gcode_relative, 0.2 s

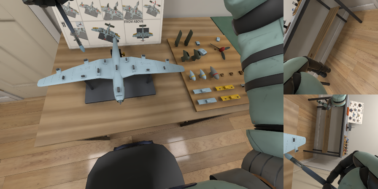R 497 98 1053, 61 28 -74, -42 91 0, 0, tips 15 29 91, 16 45 92, 6 37 56. L 147 557 768, -22 -1 -98, -15 -99 5, 81, tips 13 10 103, 18 -89 104, 3 -90 105. Base. Camera 249 -12 1155, 40 -13 -91, -17 -98 7

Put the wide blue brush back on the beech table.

T1 G91 G1 X0.0 Y1.3 Z-0.1 A0.0 B0.0 C0.0 S0.2
T2 G91 G1 X0.0 Y1.1 Z-0.8 A-0.1 B0.0 C0.0 S80.6
M100 (base) 0.0 -17.5 0.0
